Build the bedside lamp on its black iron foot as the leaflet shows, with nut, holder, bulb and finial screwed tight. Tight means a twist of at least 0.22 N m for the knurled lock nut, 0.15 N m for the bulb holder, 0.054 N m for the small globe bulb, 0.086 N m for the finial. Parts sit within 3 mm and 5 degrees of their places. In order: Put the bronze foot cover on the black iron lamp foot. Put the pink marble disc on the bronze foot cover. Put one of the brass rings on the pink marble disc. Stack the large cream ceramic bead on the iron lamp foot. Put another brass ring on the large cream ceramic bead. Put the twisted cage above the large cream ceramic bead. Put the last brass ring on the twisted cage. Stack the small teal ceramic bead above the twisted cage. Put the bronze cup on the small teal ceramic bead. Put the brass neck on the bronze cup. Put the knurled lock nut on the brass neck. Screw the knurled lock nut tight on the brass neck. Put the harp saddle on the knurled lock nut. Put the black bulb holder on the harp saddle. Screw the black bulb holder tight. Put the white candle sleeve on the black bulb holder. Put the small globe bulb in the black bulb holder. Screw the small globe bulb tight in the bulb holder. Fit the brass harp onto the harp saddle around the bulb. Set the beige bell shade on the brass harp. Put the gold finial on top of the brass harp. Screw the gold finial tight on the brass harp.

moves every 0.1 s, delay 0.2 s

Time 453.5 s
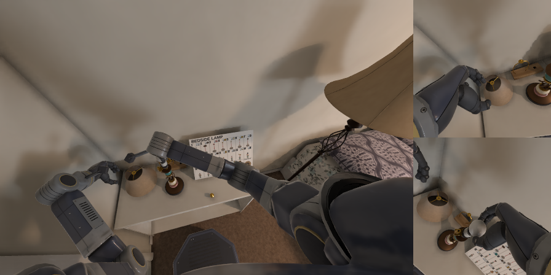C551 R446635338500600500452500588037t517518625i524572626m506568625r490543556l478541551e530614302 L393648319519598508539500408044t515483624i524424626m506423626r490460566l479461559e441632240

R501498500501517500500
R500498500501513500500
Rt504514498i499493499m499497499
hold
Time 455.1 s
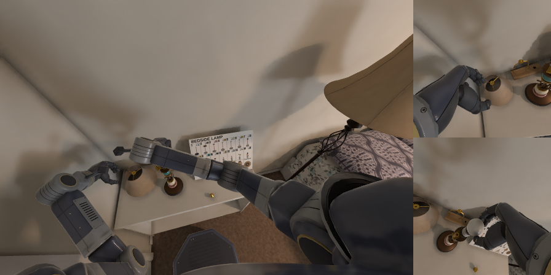C551 R445635338499600500498500600033t516521624i524572626m506566624r490543556l478541551e519611302 L393648319519598508539500408044t515483624i524424626m506423626r490460566l479461559e440632240

hold
Rt503508499i499495499
Rt501503500i500498500
Rt500499500i500501500m500501500
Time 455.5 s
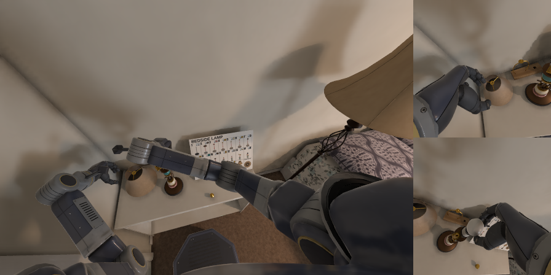C551 R446635338500600500502500600032t515521624i524571625m506566624r490543556l478541551e519610302 L393648319519598508539500408044t515483624i524424626m506423626r490460566l479461559e441632241

Rt500498500i500502500m500502500
Rt501498500i500504500m500504500
Rt502498500i500505500m500505500
Rt503492499i500512500m500515501r500498504l500500503
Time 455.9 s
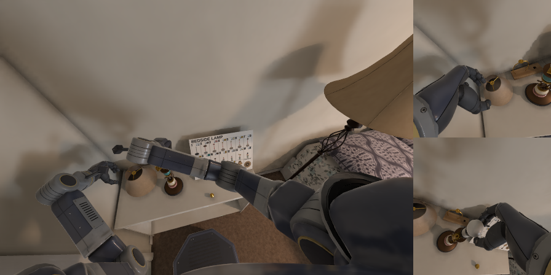C551 R445635338500600500502500600037t513517625i524572625m506567624r490543556l478541551e519610302 L393648319519598508539500408044t515483624i524424626m506423626r490460566l479461559e441632241

Rt504487499i500515500m500519501l500499503
R499498498t505488499r500498507l501498506
R498497496i500506500l500499503
R499495495t499500500r500500504l501498503
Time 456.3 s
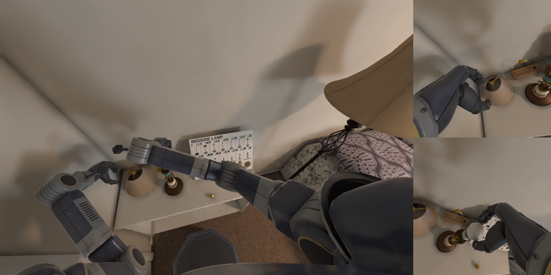C551 R445635338499600500502500600054t513509624i524580626m506577625r490542558l478541552e519610302 L393648319519598508539500408044t515483624i524424626m506423626r490460566l479461559e441632240

R500495495t499504501r500500502l500499503
R500494496r500500502
R501493497m501501501r500500502
R504488499l500500501
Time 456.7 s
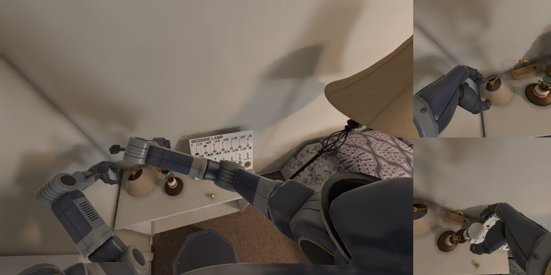C551 R444633337500600500502500600072t516502624i524589626m506588625r490541564l479539557e518609302 L394648319519598508539500408044t515483624i524424626m506423626r490460566l479461559e441632240

R507484501
R508482501500501500500
R508484501
R506490501
